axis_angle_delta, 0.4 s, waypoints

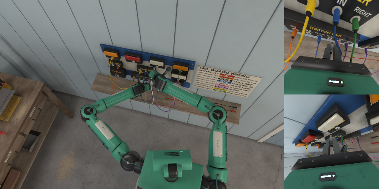R 686 275 429, 70 43 -57, 2 -81 -58, 11. L 699 343 196, 70 -15 -70, 0 -98 21, 11. Base. Camera -92 14 1713, 41 20 -89, 29 -95 -8

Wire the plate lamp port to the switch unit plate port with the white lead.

right position: 0.8 -0.2 -1.2; rotation: 0.68 -0.73 -0.01 0.4; gripper: 0.0
left position: 0.4 0.1 -1.0; rotation: 0.69 -0.72 -0.02 0.4; gripper: 0.0
base: 0.0 0.0 0.0
